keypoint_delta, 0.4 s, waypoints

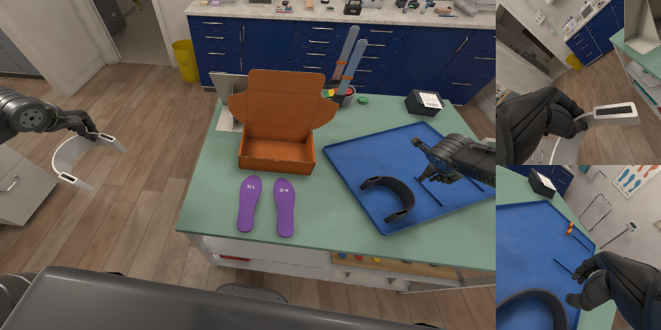R 569 536 334, 0 100 0, 97 0 26, 24, tips 13 21 105, 20 57 106, 5 58 105, -9 34 55, -18 33 50. L -452 419 405, 0 100 0, 18 0 -98, 0, tips 13 -33 104, 20 -42 106, 5 -43 105, -8 -36 47, -19 -35 42. Base. Head 8 54. Camera 671, 0 81 59, 100 0 0

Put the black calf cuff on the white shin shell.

R500531485503500513497500488t500500500i500499500m500500500r500500500l500500500 L500500500500499500500499500t507465479i494520489m499515491r500500500l501501501 B500500500
